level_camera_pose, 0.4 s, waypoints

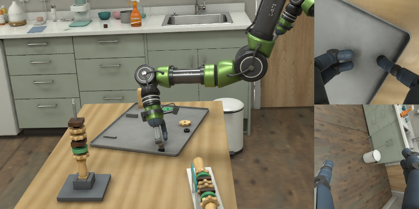R 458 434 1960, -45 54 71, 19 -72 67, 126, tips 0 -75 146, 12 74 147, -12 74 147. L -19 661 1366, 19 98 4, -3 5 -100, 43, tips 0 31 129, 12 -30 131, -12 -30 131. Base. Camera 675, -2 35 94, 100 6 0
R614609740455554571519428567126t500500500i500500500m500500500 L495665591519598504497505400043t500500500i500500500m500500500 B500500500

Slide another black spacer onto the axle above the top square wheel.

L497665596519598504497505400044t500501501
